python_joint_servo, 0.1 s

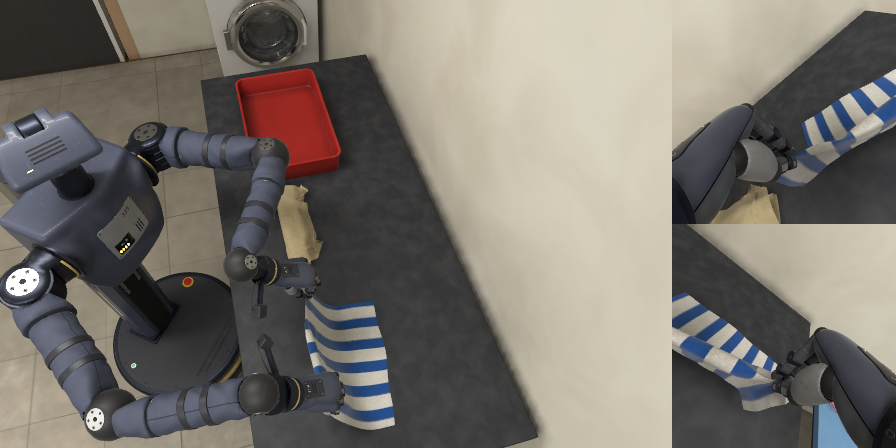R joints 82 28 -61 63 76 -65 -6, 729 -148 1042, 10 7 -99, 81 58 12, 0, tips 15 39 125, 22 50 126, 3 48 125, -12 47 122, -27 49 110. L joints 99 13 -90 91 56 -107 106, 590 44 1042, 10 8 -99, -81 -58 -13, 0, tips 16 -38 125, 21 -50 126, 4 -51 125, -12 -47 122, -27 -49 110. Torso joints 661. Base. Camera 824 -356 2082, -20 50 -84, 92 39 1
right.servo_j([1.428, 0.493, -1.059, 1.102, 1.319, -1.132, -0.103])
right.gripper.move(0.000)
right.move_thumb(0.015, 0.039, 0.125)
right.move_index(0.022, 0.050, 0.126)
right.move_middle(0.003, 0.048, 0.125)
right.move_ring(-0.012, 0.047, 0.122)
right.move_little(-0.027, 0.049, 0.110)
left.servo_j([1.723, 0.226, -1.575, 1.583, 0.983, -1.876, 1.849])
left.gripper.move(0.000)
left.move_thumb(0.016, -0.038, 0.125)
left.move_index(0.021, -0.050, 0.126)
left.move_middle(0.004, -0.051, 0.125)
left.move_ring(-0.012, -0.047, 0.122)
left.move_little(-0.027, -0.049, 0.110)
torso.move(0.661)
base.move(0.000, 0.000, 0.000)

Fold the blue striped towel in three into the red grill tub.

right.servo_j([1.498, 0.492, -1.027, 1.094, 1.346, -1.172, -0.098])
right.move_thumb(0.019, 0.077, 0.106)
right.move_index(0.018, 0.029, 0.115)
right.move_middle(0.004, 0.039, 0.120)
right.move_little(-0.027, 0.050, 0.110)
left.servo_j([1.907, 0.203, -1.662, 1.559, 1.115, -1.842, 1.851])
left.move_thumb(0.020, -0.076, 0.105)
left.move_index(0.019, -0.030, 0.115)
left.move_middle(0.005, -0.041, 0.120)
left.move_ring(-0.012, -0.048, 0.122)
left.move_little(-0.027, -0.049, 0.109)
